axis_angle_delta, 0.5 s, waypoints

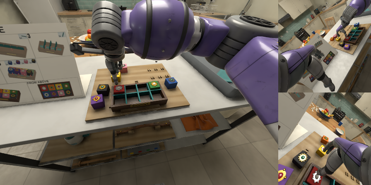R 554 32 91, 1 1 -100, 100 5 1, 64, tips 15 7 125, 24 86 125, 6 86 125, -10 40 63. L 362 363 275, 0 -1 -100, -91 42 0, 96, tips 15 12 123, 21 -106 124, 4 -106 125, -13 -107 122. Base. Head -10 46. Camera 205 -14 335, 68 -12 -72, -17 -99 0

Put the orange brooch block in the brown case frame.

right position: 16.0 2.3 -0.8; rotation: -0.04 0.03 1.00 9.8; gripper: 6.4; thumb: 0.0 0.0 0.0; index: 0.0 0.0 0.0; middle: 0.0 0.0 0.0; ring: 0.0 0.0 0.2
left position: 0.0 0.0 0.0; rotation: 0.02 0.98 0.21 0.1
